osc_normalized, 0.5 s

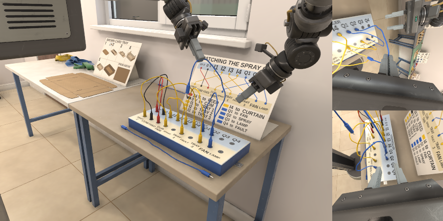R 584 -291 956, -3 63 -77, 100 5 0, 35. L 527 -152 1069, -20 -69 -69, -35 -61 71, 2. Base. Camera -83 -601 1208, 65 64 -40, 70 -71 1

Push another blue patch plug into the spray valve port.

[-0.381, 0.221, 0.350, 0.006, -0.002, -0.517, 0.35, 0.000, 0.000, 0.000, 0.000, 0.000, 0.000, 1.00, 0.000, 0.000, 0.000]
